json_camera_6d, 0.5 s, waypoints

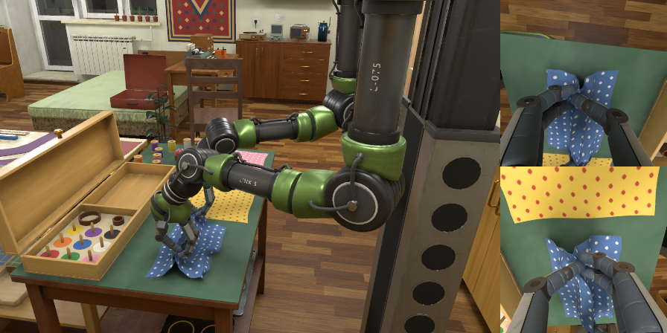R -144 124 1040, -1 91 41, 99 7 -12, 0, tips 0 -7 141, 12 2 144, -12 2 144. L -177 196 882, -1 91 42, -99 -7 13, 0, tips 0 -9 139, 12 -19 145, -12 -19 145. Base. Camera 1371, 1 -91 -42
{"right": {"position": [-0.144, 0.124, 1.040], "rotation": [0.139, -0.409, 0.902, 0.990, 0.071, -0.121], "gripper": 0.000, "thumb": [0.000, -0.007, 0.141], "index": [0.012, 0.002, 0.144], "middle": [-0.012, 0.002, 0.144]}, "left": {"position": [-0.177, 0.196, 0.882], "rotation": [-0.144, 0.411, -0.900, -0.990, -0.070, 0.126], "gripper": 0.000, "thumb": [0.000, -0.009, 0.139], "index": [0.012, -0.019, 0.145], "middle": [-0.012, -0.019, 0.145]}, "base": [0.000, 0.000, 0.000]}

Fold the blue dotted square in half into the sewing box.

{"right": {"position": [-0.153, 0.070, 1.015], "rotation": [0.142, -0.408, 0.902, 0.990, 0.075, -0.122], "gripper": 0.000, "thumb": [0.000, 0.013, 0.129], "index": [0.012, -0.014, 0.134], "middle": [-0.012, -0.014, 0.135]}, "left": {"position": [-0.186, 0.142, 0.857], "rotation": [-0.135, 0.411, -0.902, -0.991, -0.071, 0.116], "gripper": 0.000, "thumb": [0.000, -0.027, 0.127], "index": [0.012, 0.000, 0.138], "middle": [-0.012, 0.000, 0.137]}, "base": [0.000, 0.000, 0.000]}
